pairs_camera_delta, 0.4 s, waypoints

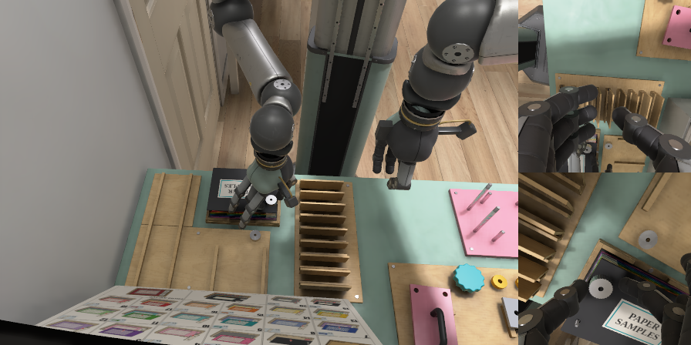R 24 59 835, 1 58 81, -87 41 -28, 30, tips 0 -26 145, 23 82 143, 0 22 146, -23 82 143. L 240 3 686, 2 58 81, -6 81 -58, 15, tips 0 17 145, 23 -16 147, 0 -15 147, -23 -16 147. Base. Camera 783, -2 -58 -82

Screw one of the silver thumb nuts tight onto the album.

R: position x=+2 y=-1 z=+0 rotation rx=-0.7 ry=-29.2 rz=-42.0 grip=+2 thumb thumb_x=+0 thumb_y=+0 thumb_z=+0 index index_x=+0 index_y=+19 index_z=-13 middle middle_x=+0 middle_y=+1 middle_z=+0 ring ring_x=+0 ring_y=+19 ring_z=-12 | L: position x=+0 y=+0 z=+0 grip=-1 thumb thumb_x=+0 thumb_y=+0 thumb_z=+0 index index_x=+0 index_y=+0 index_z=+0 middle middle_x=+0 middle_y=+0 middle_z=+0 ring ring_x=+0 ring_y=+0 ring_z=+0 | base forward=+0 left=+0 turn_left=+0.0
